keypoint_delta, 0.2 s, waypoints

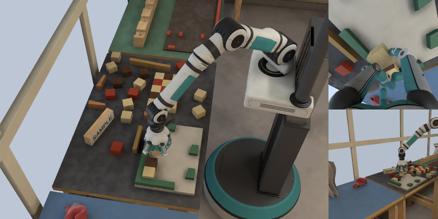R -39 1363 954, 0 100 1, -15 1 -99, 39, tips 0 28 100, 31 -9 151, 16 22 109, -16 22 109, -31 -8 151. Base. Camera 1467, -1 76 66, 100 1 0

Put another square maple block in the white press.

R501503499500500495501500504t500500500i492501498m500500500r500500500l508501498 B500500500
